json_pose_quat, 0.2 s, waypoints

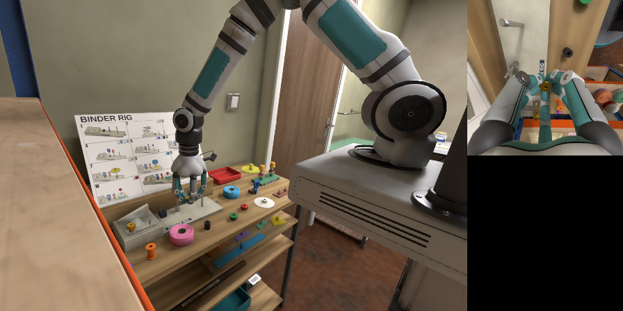R 498 232 105, 0 0 -100, -61 79 0, 18, tips 0 -14 148, 15 -5 147, 10 15 147, -10 15 148, -15 -5 146. Base. Camera -32 563 458, 68 -66 -31, -68 -73 7
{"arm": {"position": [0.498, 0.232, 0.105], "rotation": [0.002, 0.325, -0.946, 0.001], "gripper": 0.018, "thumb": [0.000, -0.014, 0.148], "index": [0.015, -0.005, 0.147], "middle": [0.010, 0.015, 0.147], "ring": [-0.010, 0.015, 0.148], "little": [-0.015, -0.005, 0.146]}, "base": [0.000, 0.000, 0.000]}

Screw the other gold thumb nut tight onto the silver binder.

{"arm": {"position": [0.518, 0.329, 0.103], "rotation": [0.000, 0.438, -0.899, 0.002], "gripper": 0.003, "thumb": [0.000, 0.001, 0.139], "index": [-0.003, 0.002, 0.135], "middle": [0.000, -0.003, 0.135], "ring": [0.002, -0.003, 0.135], "little": [0.000, 0.002, 0.136]}, "base": [0.000, 0.001, 0.000]}
